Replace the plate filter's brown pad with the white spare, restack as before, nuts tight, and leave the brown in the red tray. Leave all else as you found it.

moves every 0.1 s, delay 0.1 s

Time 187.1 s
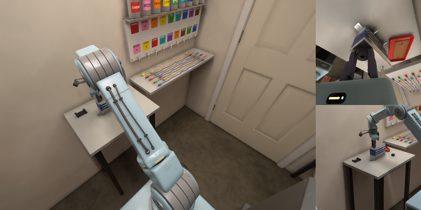C544 R420634403500600500492500600027e462554339

R508501499499558500500
R507501497499558500500
R506501496500551500500
R504501497500530500500
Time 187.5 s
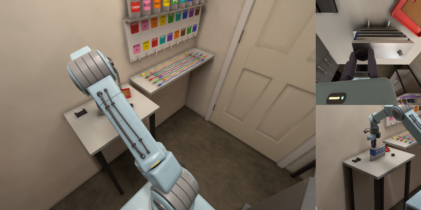C544 R422634402499600501568500574027e458554334

hold
hold
R503501497499525499500
R504501495499544499500
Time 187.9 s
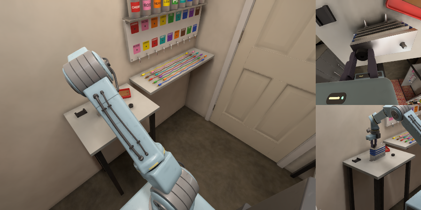C544 R423634402499600501582500557027e456554332

R503501496499532500500
R502501498499513500500
hold
hold
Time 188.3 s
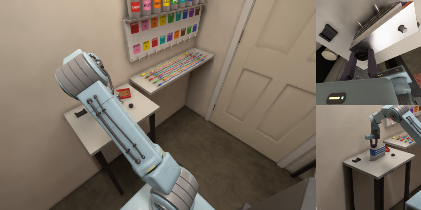C544 R423634401499600500595501532027e454554330

R501500499500502499513
hold
hold
R500501500
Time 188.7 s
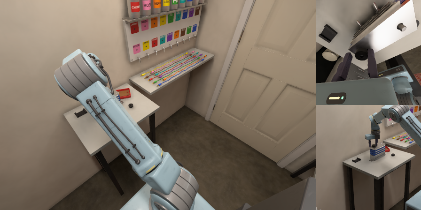C544 R424634401500600500595500531040e454554330

R501497500
R503490501
R504484501500496500500
R505480501500489500500
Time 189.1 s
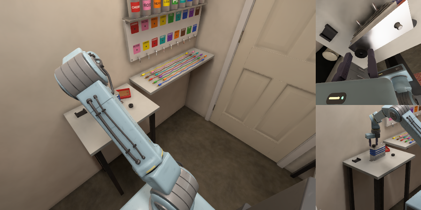C544 R425630401500600500594500533040e455553330

R507484501500476500500
R511493502500461500500
R513501503500452500500
R514505503500449500500e523492512
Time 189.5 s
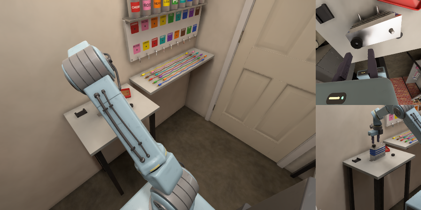C544 R429626402500600500564500577040e462548332

R514506503500449500500
R514507503500449500500
R513507502500449500500
R514507502500450500500
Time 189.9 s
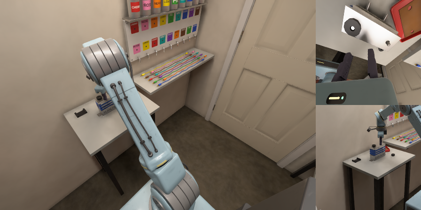C544 R435629403500600500492500600040e471546337

R515506503500449500500
R514506503500448500500
R513506502500449500500
R514507502500450500500
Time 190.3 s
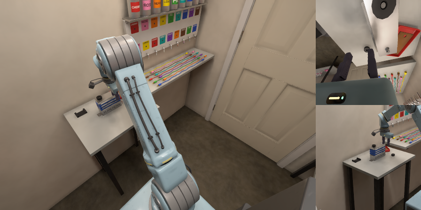C544 R441632404499600500424500565040e479545341

R514507503500449500500
R514507503500449500500
R514508502501449500500
R514508502501450500500e521501511
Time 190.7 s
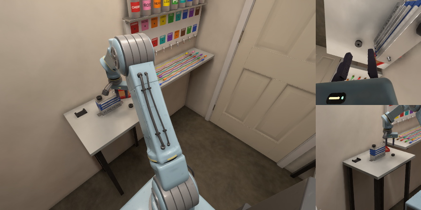C544 R448635406499600500400499492040e487545345

R514510502500450499500
R515513503500448500500
R513517502500450500500
R514524502500451500500
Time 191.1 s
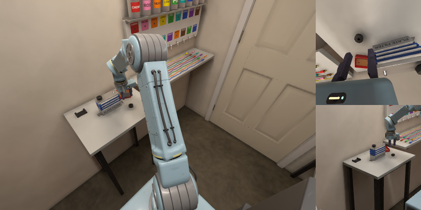C544 R454641407500600500434500425040e496547351

R510527502500461500500
R506525501500478500500
R502517500501490500500
R501508500
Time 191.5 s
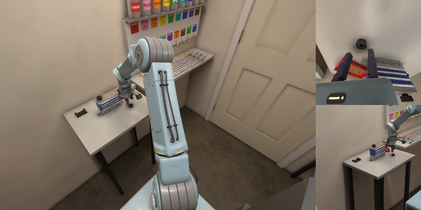C544 R457651407500600500469500405040e499551356

hold
hold
R500508501
R501516501
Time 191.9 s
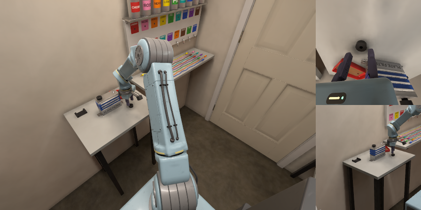C544 R457653408500600500469501405040e498552357

R500518501
R500516500
R500510502
R501504503
